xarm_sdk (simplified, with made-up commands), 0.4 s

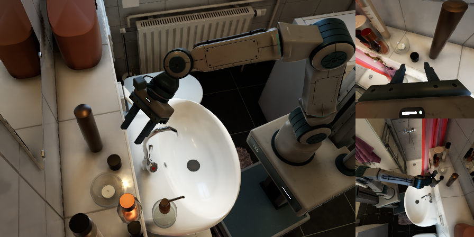R 633 -131 1313, 69 21 -69, 27 -96 -2, 50. Camera 741 287 2040, -27 -47 -84, -90 44 4
arm.set_servo_cartesian([632.9, -131.2, 1312.8, -178.6, -46.0, 14.7])
arm.set_gripper_position(388)

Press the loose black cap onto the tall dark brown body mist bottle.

arm.set_servo_cartesian([663.1, -123.4, 1290.8, -179.7, -51.4, 17.4])
